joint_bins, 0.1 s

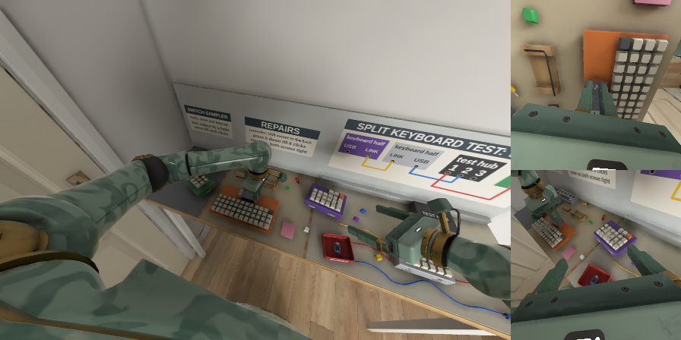R joints 14 59 -28 128 -130 50 -21, 423 -178 174, 51 64 -58, 78 -62 0, 110. L joints 59 30 -72 87 94 -106 168, 474 157 50, 0 1 -100, -99 17 1, 13. Torso joints 413. Base. Head 21 47. Camera 117 28 598, 64 24 -73, 36 -93 0

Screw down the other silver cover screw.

128 128 128 128 128 128 128 254 127 128 129 128 127 127 87 0 128 128 128 128 128 128
